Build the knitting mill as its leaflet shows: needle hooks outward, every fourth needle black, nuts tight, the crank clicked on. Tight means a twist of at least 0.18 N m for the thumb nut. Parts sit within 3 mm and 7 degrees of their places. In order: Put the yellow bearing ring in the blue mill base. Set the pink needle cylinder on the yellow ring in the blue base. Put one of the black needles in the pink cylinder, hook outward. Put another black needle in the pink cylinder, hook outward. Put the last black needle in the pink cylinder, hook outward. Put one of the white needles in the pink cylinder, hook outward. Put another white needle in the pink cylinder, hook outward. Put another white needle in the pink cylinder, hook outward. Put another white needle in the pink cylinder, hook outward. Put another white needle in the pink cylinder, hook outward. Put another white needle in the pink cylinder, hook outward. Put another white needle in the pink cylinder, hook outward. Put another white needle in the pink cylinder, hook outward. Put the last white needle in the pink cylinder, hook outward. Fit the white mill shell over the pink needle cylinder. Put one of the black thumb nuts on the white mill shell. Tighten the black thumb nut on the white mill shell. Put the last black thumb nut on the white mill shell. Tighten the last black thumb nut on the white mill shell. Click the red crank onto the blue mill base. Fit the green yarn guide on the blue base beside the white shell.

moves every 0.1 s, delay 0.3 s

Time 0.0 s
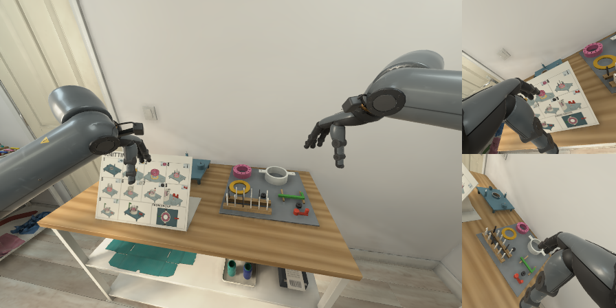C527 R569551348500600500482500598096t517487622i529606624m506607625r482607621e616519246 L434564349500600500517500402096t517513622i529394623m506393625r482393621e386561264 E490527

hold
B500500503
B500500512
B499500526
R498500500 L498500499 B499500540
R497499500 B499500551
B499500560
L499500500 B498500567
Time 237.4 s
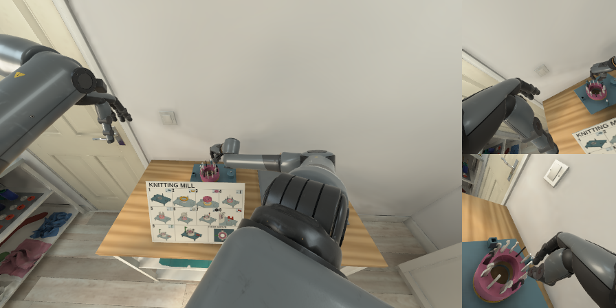C542 R481655408492599513441485579001t524535624i525559625m506544575r487541567e569586331 L418564351500600500514500401096t517513622i529394623m506393625r482393621e417546241 E442542

hold
R492500492498494499500
R482500483496488497500
R472500473495481495500
R467500468493477494500
R471500472494479495500
R480499480496485496500
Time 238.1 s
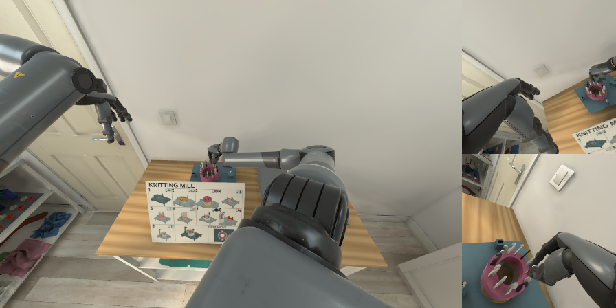C542 R476655403494599508431490572001t524535624i525559625m506544575r487541567e566580335 L418564351500600500514500401096t517513622i529394623m506393625r482393621e417546241 E442542

R491499489497492498500
R498499496
hold
hold
hold
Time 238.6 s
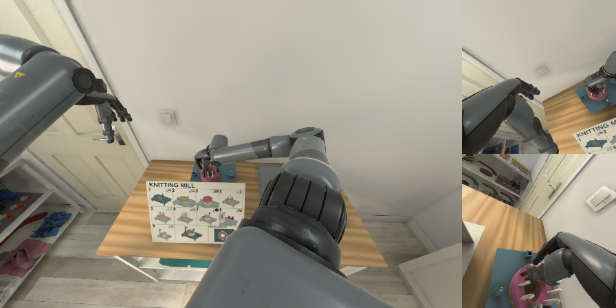C542 R466655392500600500414500551001t524535624i525559625m506544575r487541567e561573341 L418564351500600500514500401096t517513622i529394623m506393625r482393621e418546241 E442542

hold
R500506500
R501511500
R501513500
R500512500
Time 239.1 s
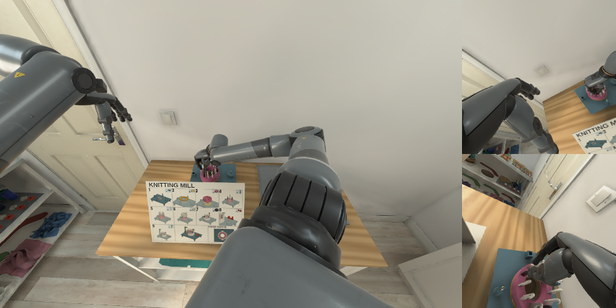C542 R465655392500600499414500551001t524535624i525559625m506544575r487541567e560574341 L418564351500600500514500401096t517513622i529394623m506393625r482393621e417546241 E442542

R500507500
hold
R500500499
hold
Rt500505499i499494498
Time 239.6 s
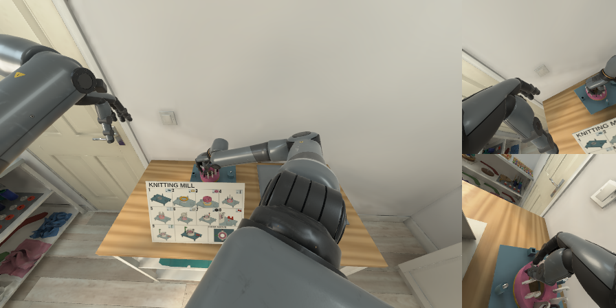C542 R466661392500600499414500551001t524535624i525559625m506544575r487541567e559577340 L418564351500600500514500401096t517513622i529394623m506393625r482393621e417546241 E442542

hold
Ri499494498
Ri499494498
Rt501504499
Rt501506498
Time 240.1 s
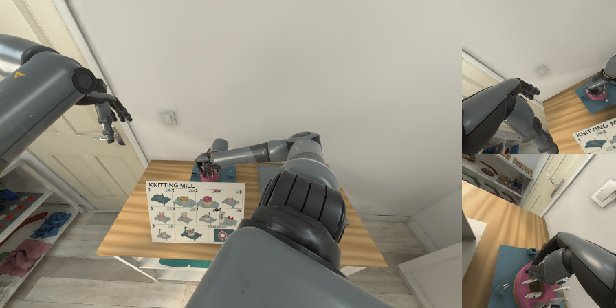C542 R466661392500600499414500551000t524538624i524556624m506544575r487541567e559577340 L418564351500600500514500401096t517513622i529394623m506393625r482393621e417546241 E442542

Ri499494498
Rt501507498
Rt501508498
hold
hold
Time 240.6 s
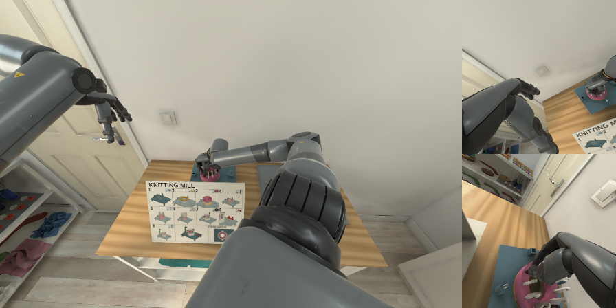C542 R466661392500600499414500551000t525538624i524554624m506544575r487541567e559577340 L418564351500600500514500401096t517513622i529394623m506393625r482393621e417546241 E442542

hold
R500500500500499500500
R501499500500497500500
R501499499500496500500
R501500499500497500500
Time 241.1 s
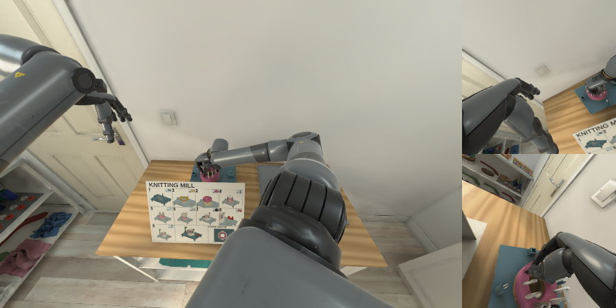C542 R466661391500600499414500551000t525539624i524555624m506544575r487541567e559577341 L418564351500600500514500401096t517513622i529394623m506393625r482393621e417546241 E442542

hold
hold
hold
hold
hold
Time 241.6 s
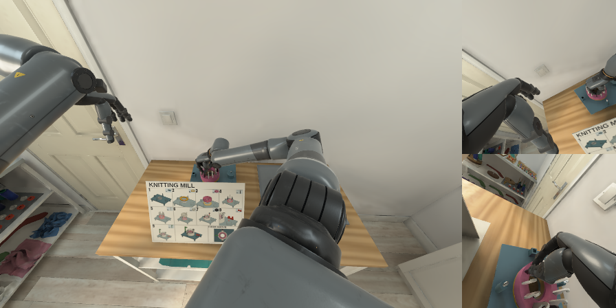C542 R466661391500600499412500547000t525539624i524555624m506544575r487541567e559575341 L418564351500600500514500401096t517513622i529394623m506393625r482393621e417546241 E442542

Rt499495500i500503500
Rt500496499
hold
Rt500498500i500503500
Rt500500501i500502500
Ri500501500
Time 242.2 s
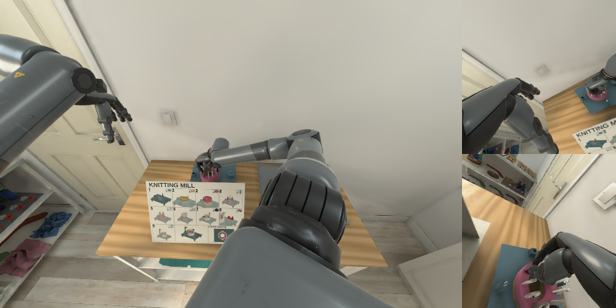C542 R466661391500600499412500547000t524536623i524557624m506544575r487541567e559575341 L418564351500600500514500401096t517513622i529394623m506393625r482393621e417546241 E442542

hold
hold
Ri500499500
Rt500499500
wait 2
R500491499i500500501
R500483499
R500480500
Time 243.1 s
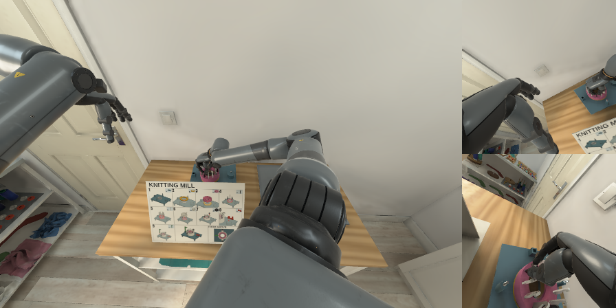C542 R466661391500600499412500547000t525535624i525558624m506544575r487541567e559575341 L418564351500600500514500401096t517513622i529394623m506393625r482393621e417546241 E442542

R501483499500499500500e501482504
R500489500
hold
hold
hold
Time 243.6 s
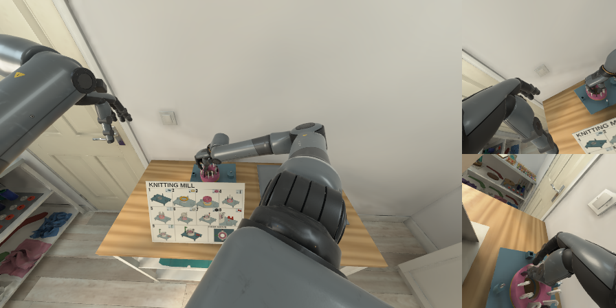C542 R466652391500600500411500546000t524534624i525559625m506544575r487541567e560568343 L418564351500600500514500401096t517513622i529394623m506393625r482393621e417546241 E442542

Ri500501500
Rt499495501i501507501m500500504
Rt497481502i502521503m500503519
Rt494465501i503530502m500524541
Rt494461497i503531499m500555543
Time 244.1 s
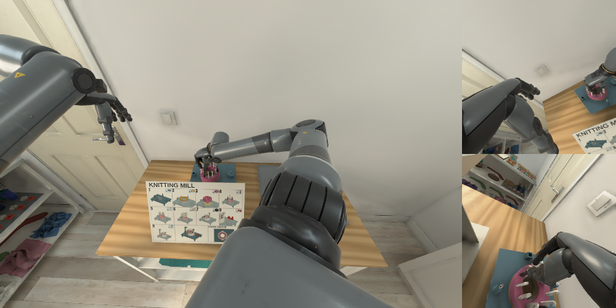C542 R466653391500600499411500546005t524532625i525563626m506544578r487541567e560568342 L418564351500600500514500401096t517513622i529394623m506393625r482393621e417546241 E442542

Rt495471496i502524497m500552528
Rt498484496i502518496m500535508
Rt499493498m500516500
Rm500509500
Rm500506500
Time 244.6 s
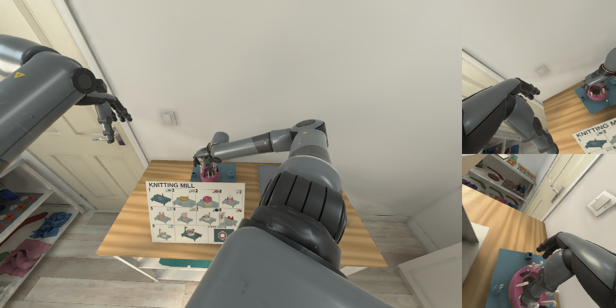C542 R466653391500600499411500546093t517490623i529602625m506598625r487541567e560568342 L418564351500600500514500401096t517513622i529394623m506393625r482393621e417546241 E442542

R503499500500501500500t500505501i500496501m500495500
R511498504501502500500t500510502i499490502m500489500
R520497508501504500500t500511501i499489501m500489500
R531495513500506500500t500513501i499488500m500489500
R535495514500507500500t500512500i499490500m500488500
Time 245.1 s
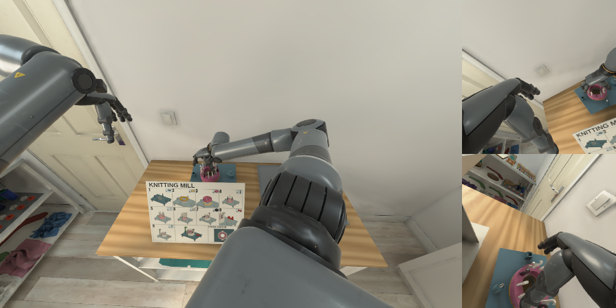C542 R468652392500600500412500547092t517492623i529601625m506600625r487541567e562567342 L418564351500600500514500401096t517513622i529394623m506393625r482393621e418546241 E442542

R529495512501506500500t499512500i499490500m500488500
R520497507t500512500i499489500m500488500
R509499503500501500500t500511500i499490500m500489500
R502500501t500509500i499491500m500495500
Rt500502500m500496500
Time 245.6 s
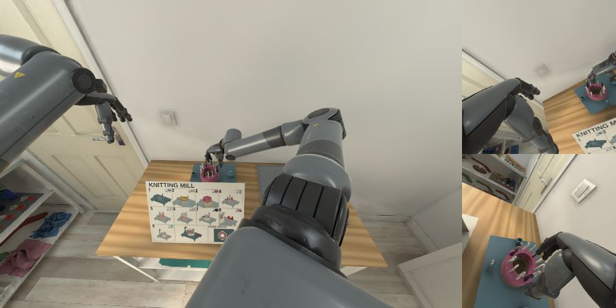C542 R483650398500600501417499556056t517511624i527583625m506582625r487541567e566557340 L418564351500600500514500401096t517513622i529394623m506393625r482393621e417546241 E442542

Rt500502500
Rt500504499i500496499m500496499r500500499
Rt500502500i500500499m500499500r500499500e506513496
Re510525492
Re511530489
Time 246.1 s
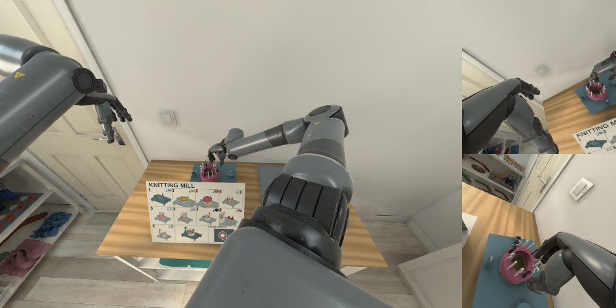C542 R484650399500600501417499556037t517520623i526573625m506574624r487540566e567556340 L418564351500600500514500401096t517513622i529394623m506393625r482393621e417546241 E442542

Re509531488
Rr500501500e506536487
Re504538485
Re501539484
R500500500e497538484
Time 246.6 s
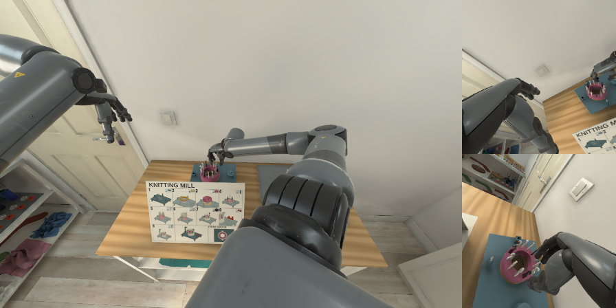C542 R483650399499600501417499556038t517519624i526575624m506574625r487540567e571572334 L418564351500600500514500401096t517513622i529394623m506393625r482393621e417546241 E442542

R501500500500501499500e495532486
Re496517492
R499500499500500500500
hold
hold
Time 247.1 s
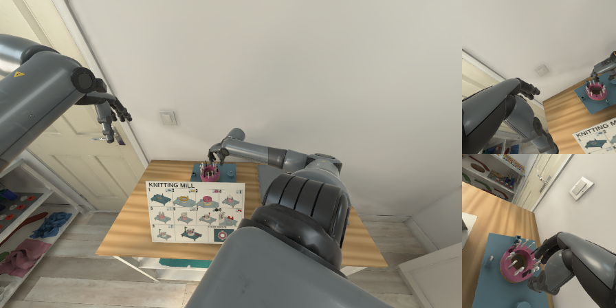C542 R484650399500600501417500556038t517519624i526575624m506574625r487541567e571589327 L418564351500600500514500401096t517513622i529394623m506393625r482393621e417546241 E442542

hold
R511498504500502500500
R524496508500504500500
R538495512501507500500
R549494514501510499500
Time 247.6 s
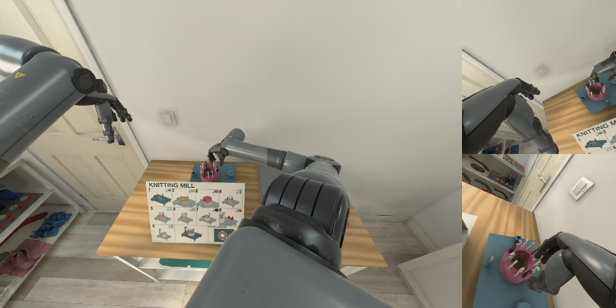C542 R485650399500600501418500557038t517519624i526575624m506574625r487541567e571589327 L418565351500600500514500401096t517513622i529394623m506393625r482393621e418546241 E442542

R556493514500511499500
R559493512500511499500
R559494510501511499500
R559494508501511499500
R559494506501511499500
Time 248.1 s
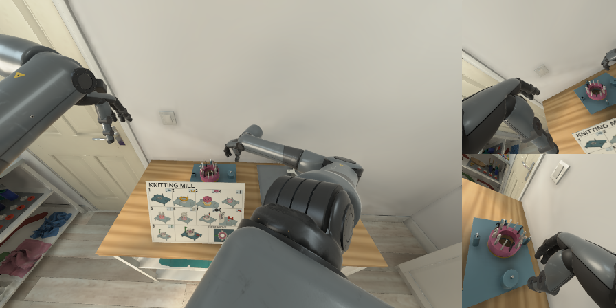C542 R511647406501600501429500570038t517519624i526575624m506574625r487541567e582584319 L418564351500600500514500401096t517513622i529394623m506393625r482393621e417546241 E442542

R560495503501511499500
R560495502500511499500
R560495501500511499500
R560495501500511499500
R560495501501511499500
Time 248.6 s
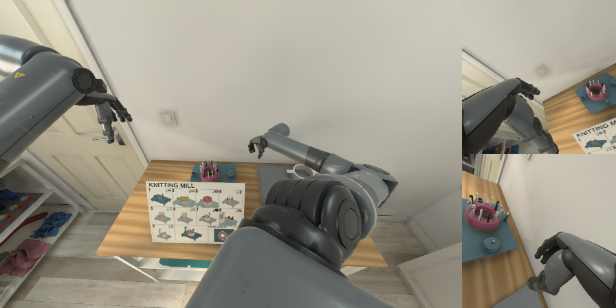C542 R544644410502600502445499584038t517519624i526575624m506574625r487541567e591580308 L418564351500600500514500401096t517513622i529394623m506393625r482393621e417546241 E442542

R560495501501511498500e504506485
R560495501500511499500e502507488
R560495500500511499500
R560495501500511498500
R560495501500511499500e498504499
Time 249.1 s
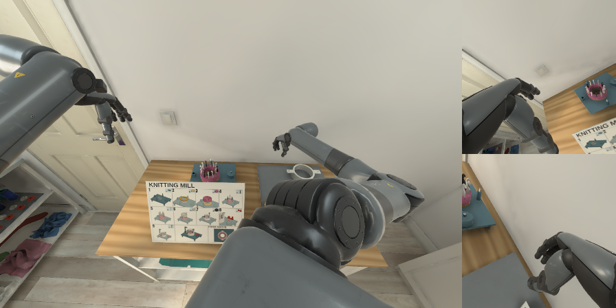C542 R580640410504600502466499594038t517519624i526575624m506574625r487541567e595581299 L418564351500600500514500401096t517513622i529394623m506393625r482393621e417546241 E442542

R559494501500511499500e496507503
R559495500500512499500
R559495501500511498500
R558495501500511498500
R554495501501510498500
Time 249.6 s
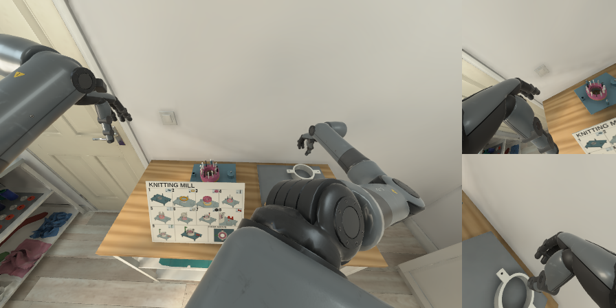C542 R610638411506600501484500599038t517519624i526575624m506574625r487541567e594581300 L418564351500600500514500401096t517513622i529394623m506393625r482393621e417546241 E442542

R542496501501508499500
R529497501500506499500
R514498501
R504499500
hold
